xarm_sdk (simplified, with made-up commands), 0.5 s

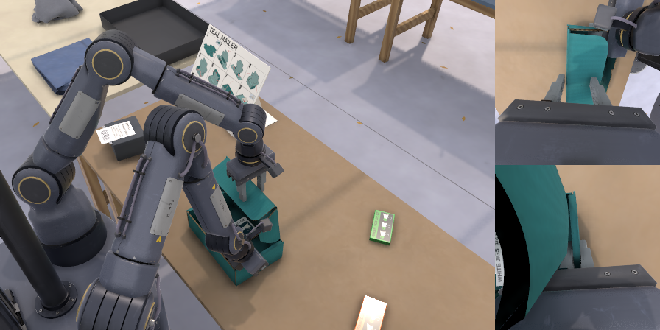R 445 -117 37, 47 1 -88, 1 -100 0, 9. L 479 -29 222, 3 0 -100, -100 -1 -3, 46. Base. Camera 30 -659 1098, 40 58 -71, 82 -57 0
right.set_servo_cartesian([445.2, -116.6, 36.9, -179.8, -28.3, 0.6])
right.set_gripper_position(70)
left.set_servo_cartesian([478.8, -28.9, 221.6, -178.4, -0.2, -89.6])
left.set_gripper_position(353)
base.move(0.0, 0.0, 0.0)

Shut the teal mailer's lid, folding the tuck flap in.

right.set_servo_cartesian([444.7, -116.8, 33.2, -179.8, -28.2, 0.6])
right.set_gripper_position(232)
left.set_servo_cartesian([477.9, -28.3, 216.2, -178.1, 0.0, -89.5])
left.set_gripper_position(354)
base.move(0.0, 0.1, 0.0)
